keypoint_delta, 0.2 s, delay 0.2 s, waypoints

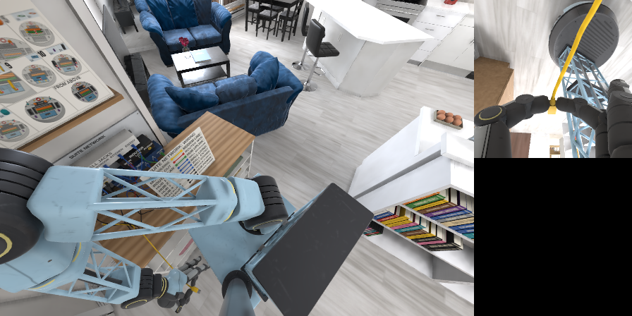R -195 892 -100, 43 90 -10, 35 -6 94, 8, tips 0 -17 157, 30 103 174, 0 14 160, -30 95 176. Base. Camera 1809, 0 84 54, 100 0 0

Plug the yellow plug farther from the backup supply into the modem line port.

R508498493503500509497500495t500516490i500507495m500476484r500500500
